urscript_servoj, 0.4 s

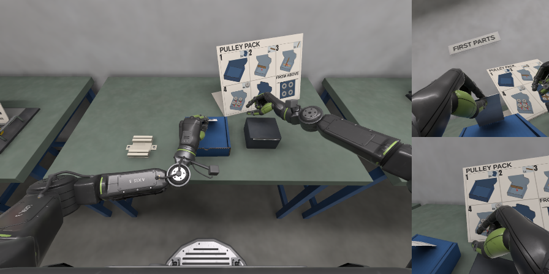R joints 60 53 -78 83 133 -9 -12, 611 -176 114, 20 75 -63, 96 -1 29, 6, tips 15 31 124, 16 62 125, 7 44 74, -10 40 66, -22 39 59. L joints 44 30 -86 107 -59 -66 119, 520 -1 139, 82 -39 -41, -49 -12 -86, 0, tips 16 -41 123, 17 -51 125, 7 -45 63, -10 -43 56, -22 -41 51. Torso joints 438. Base. Head 0 52. Camera 99 -2 581, 62 0 -78, 0 -100 0
servoj([1.0416, 0.9189, -1.3632, 1.4560, 2.3160, -0.1575, -0.2118]) # right
rq_move(238) # right
set_thumb([0.015, 0.031, 0.124]) # right
set_index([0.016, 0.062, 0.125]) # right
set_middle([0.007, 0.044, 0.074]) # right
set_ring([-0.010, 0.040, 0.066]) # right
set_little([-0.022, 0.039, 0.059]) # right
servoj([0.7619, 0.5175, -1.4927, 1.8698, -1.0268, -1.1490, 2.0778]) # left
rq_move(255) # left
set_thumb([0.016, -0.041, 0.123]) # left
set_index([0.017, -0.051, 0.125]) # left
set_middle([0.007, -0.045, 0.063]) # left
set_ring([-0.010, -0.043, 0.056]) # left
set_little([-0.022, -0.041, 0.051]) # left
set_torso([0.438])
set_base([0.000, 0.000, 0.0000])
set_head([-0.0001, 0.8999])

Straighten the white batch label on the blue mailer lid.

servoj([1.4731, 0.7605, -2.0012, 1.5614, 2.4076, 0.1684, 0.0444]) # right
rq_move(237) # right
set_thumb([0.015, 0.031, 0.125]) # right
set_index([0.015, 0.062, 0.125]) # right
set_middle([0.006, 0.044, 0.074]) # right
set_little([-0.021, 0.039, 0.060]) # right
servoj([0.7007, 0.5107, -1.5160, 1.8491, -1.1056, -1.1744, 2.1121]) # left
set_thumb([0.016, -0.050, 0.120]) # left
set_index([0.019, -0.038, 0.119]) # left
set_middle([0.007, -0.045, 0.062]) # left
set_little([-0.021, -0.041, 0.052]) # left
set_base([0.000, 0.000, -0.0002])
